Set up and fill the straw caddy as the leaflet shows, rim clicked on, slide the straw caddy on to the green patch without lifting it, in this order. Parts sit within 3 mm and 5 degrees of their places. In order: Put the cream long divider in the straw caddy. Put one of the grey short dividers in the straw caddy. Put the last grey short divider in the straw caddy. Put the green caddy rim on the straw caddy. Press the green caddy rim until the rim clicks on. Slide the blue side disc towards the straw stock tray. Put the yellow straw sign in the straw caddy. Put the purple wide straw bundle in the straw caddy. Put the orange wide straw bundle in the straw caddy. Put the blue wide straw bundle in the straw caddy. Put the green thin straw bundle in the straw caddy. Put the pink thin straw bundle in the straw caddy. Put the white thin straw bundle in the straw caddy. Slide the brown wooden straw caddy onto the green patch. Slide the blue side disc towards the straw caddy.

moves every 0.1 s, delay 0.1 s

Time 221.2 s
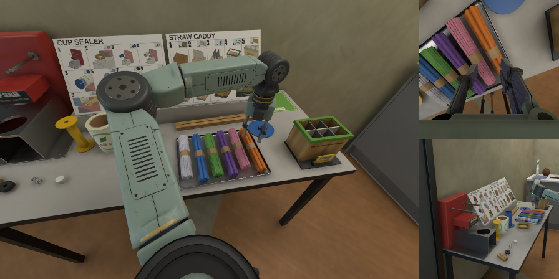C545 R540612364499600502596502471046e460553323

R462506524500481500500
R465507522500482500500
R467510521500482500500
R472513518500483499500
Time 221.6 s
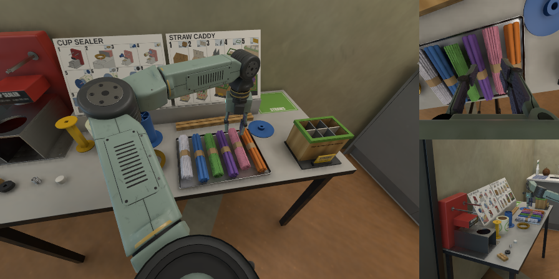C545 R525615374499600500600501498046e453554319

R480515513500487500500
R488516508500491500500
R495511504500495500500
R498504501
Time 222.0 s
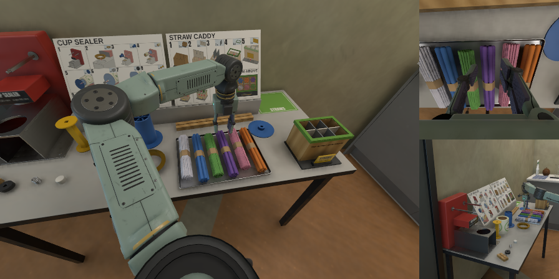C545 R516621380500600500599500517046e450557318

hold
hold
R500509500
R500517500
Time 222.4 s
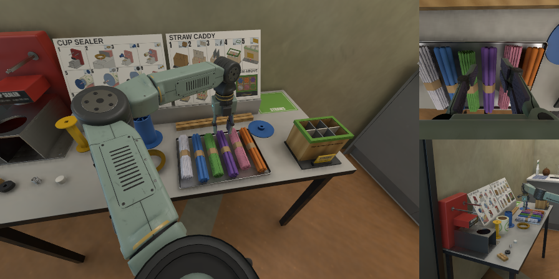C545 R515622380500600500598500519046e449557318

R500521499500500501500
R500518499
R500516500
R500513500
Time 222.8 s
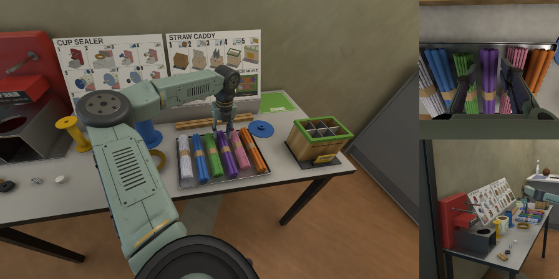C545 R515629380499600500598501519046e449560319

R500508500
R500503500
hold
R500500500500500500490
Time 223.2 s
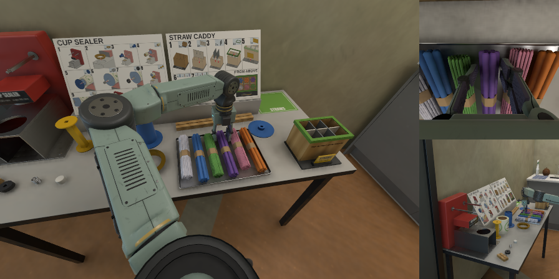C545 R515633380499600500598501519046e449562320

hold
hold
hold
hold
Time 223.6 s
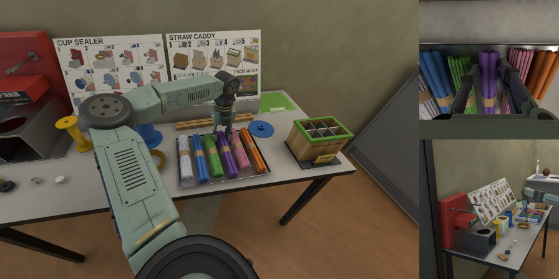C545 R515633380499600500598501519038e449562320

R500500500500500500497
hold
hold
R503487500502501499500
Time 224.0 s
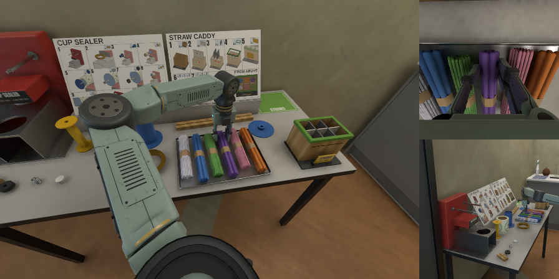C545 R515633380499600500598501519037e449562320

R507472500503503498500
R514457499506505495500
R520453496508508493500e494486491
R525457495510511491500e492491491
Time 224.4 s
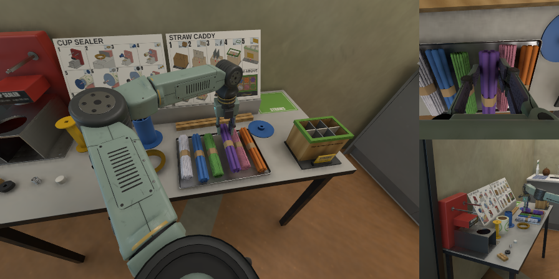C545 R519620380504600506599495514037e448558318

R528465493510512490500e491497492
R529471493511513489500
R529475492511513489500
R529477492511513489500
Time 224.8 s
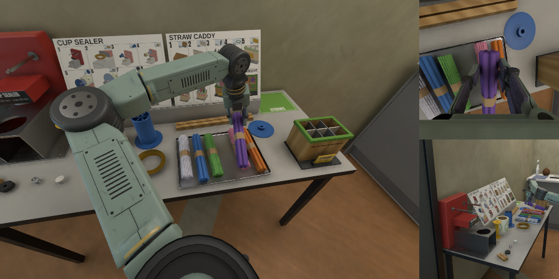C545 R531606377520596519598480494037e445556314

R529477492511513489500
R528477493511513489500
R528477492511513489500
R529477492510513489500
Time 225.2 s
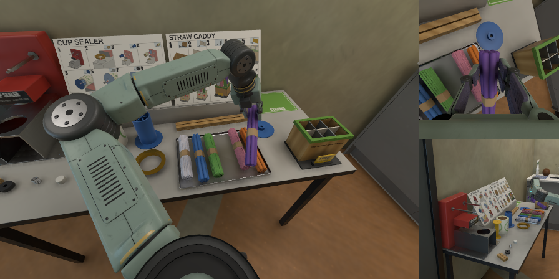C545 R543596374539588529591469472037e442558313

R529476491511513489500
R529476492511513489500
R529477491511513489500
R529477492511513489500
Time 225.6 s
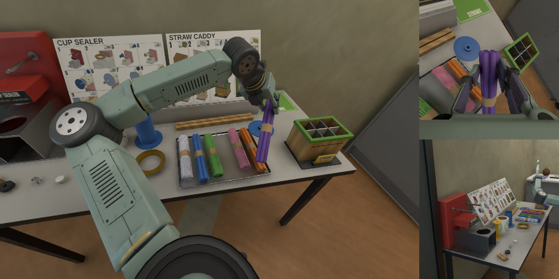C545 R555586370557575532578462451037e441563313

R529477491511513489500
R528477491511513489500
R529476491511513489500
R529476491511513489500
